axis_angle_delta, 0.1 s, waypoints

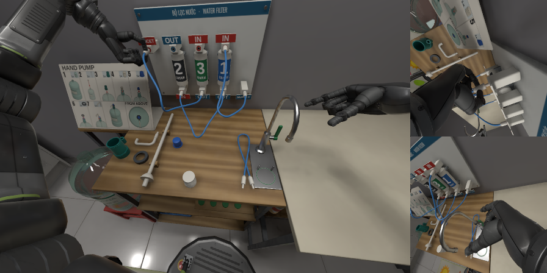R 524 -156 245, -28 81 -52, 95 15 -28, 72, tips 15 -12 123, 15 106 124, 6 44 74, -10 40 66, -21 39 60. L 623 386 321, 46 -83 -32, 12 -30 95, 2, tips 18 -34 106, 19 -56 107, 6 -45 62, -10 -43 56, -22 -42 51. Base. Head 18 39. Camera 175 27 482, 61 24 -75, 30 -95 -5

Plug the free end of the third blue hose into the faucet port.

right position: 0.0 0.0 0.0; rotation: 0.48 0.61 -0.64 0.6; gripper: 7.2; thumb: 0.0 0.0 0.0; index: 0.0 0.0 0.0; middle: 0.0 0.0 0.0; ring: 0.0 0.0 0.0; little: 0.0 0.0 0.0
left position: 0.6 0.0 -0.2; rotation: 0.50 0.01 0.86 0.1; gripper: 0.0; thumb: 0.3 -2.2 -1.1; index: 0.5 2.2 -1.8; middle: 0.0 0.0 0.0; ring: 0.0 0.0 0.0; little: 0.1 0.0 0.0
base: 0.0 0.0 0.0
head: -0.8 -0.3
